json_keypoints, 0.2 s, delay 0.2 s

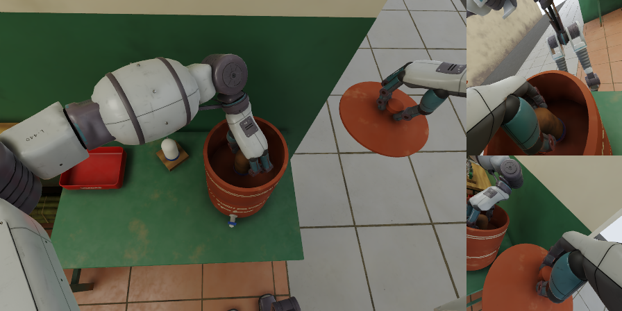R 511 -392 428, 5 2 -100, 91 41 5, 19, tips 21 37 153, 29 78 154, 6 75 155. L 544 -43 273, 0 -2 -100, 91 41 -1, 58, tips 21 -19 153, 30 -97 155, 6 -97 155. Camera 286 100 925, 39 -16 -91, -29 -95 4
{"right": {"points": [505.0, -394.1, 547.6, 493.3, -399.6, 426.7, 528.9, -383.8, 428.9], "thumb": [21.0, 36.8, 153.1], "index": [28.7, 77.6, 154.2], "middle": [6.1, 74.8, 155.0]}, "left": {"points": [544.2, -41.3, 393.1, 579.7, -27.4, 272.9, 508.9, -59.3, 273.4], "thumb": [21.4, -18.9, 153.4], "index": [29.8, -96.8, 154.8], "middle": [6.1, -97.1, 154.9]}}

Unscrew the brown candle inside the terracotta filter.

{"right": {"points": [504.0, -393.4, 551.3, 499.6, -395.8, 430.8, 521.3, -386.1, 432.2], "thumb": [22.3, 51.8, 149.1], "index": [28.5, 66.5, 151.0], "middle": [6.4, 70.6, 153.2]}, "left": {"points": [544.1, -42.8, 394.7, 579.8, -58.3, 274.8, 508.7, -27.4, 274.7], "thumb": [21.0, -18.6, 153.4], "index": [29.6, -97.2, 154.8], "middle": [6.1, -97.0, 154.9]}}
